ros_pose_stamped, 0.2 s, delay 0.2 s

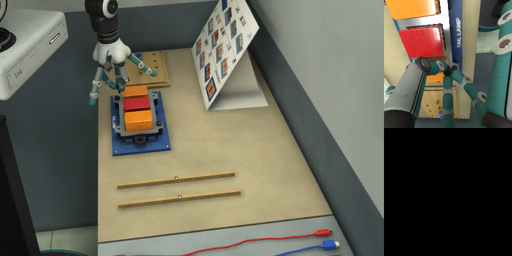R 247 304 109, 6 5 -100, -78 62 -2, 14, tips 0 -16 146, 106 -35 135, 8 12 146, -9 12 146, -104 -34 137. Base. Camera 802 -985 901, -21 80 -57, 97 23 -3
pose: {position: {x: 0.2471, y: 0.3043, z: 0.1093}, orientation: {x: -0.436, y: 0.899, z: 0.009, w: 0.036}}
gripper: {position: 0.0136}
thumb: {thumb_x: 0.0000, thumb_y: -0.0155, thumb_z: 0.1459}
index: {index_x: 0.1058, index_y: -0.0345, index_z: 0.1353}
middle: {middle_x: 0.0083, middle_y: 0.0117, middle_z: 0.1461}
ring: {ring_x: -0.0088, ring_y: 0.0116, ring_z: 0.1463}
little: {little_x: -0.1045, little_y: -0.0336, little_z: 0.1365}
base: {forward: 0.0000, left: 0.0000, turn_left: 0.000}

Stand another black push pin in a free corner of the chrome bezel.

pose: {position: {x: 0.2666, y: 0.2438, z: 0.1072}, orientation: {x: -0.403, y: 0.915, z: 0.002, w: 0.034}}
gripper: {position: 0.0120}
thumb: {thumb_x: 0.0000, thumb_y: -0.0148, thumb_z: 0.1455}
index: {index_x: 0.1057, index_y: -0.0344, index_z: 0.1354}
middle: {middle_x: 0.0078, middle_y: 0.0111, middle_z: 0.1458}
ring: {ring_x: -0.0080, ring_y: 0.0110, ring_z: 0.1460}
little: {little_x: -0.1086, little_y: -0.0350, little_z: 0.1322}
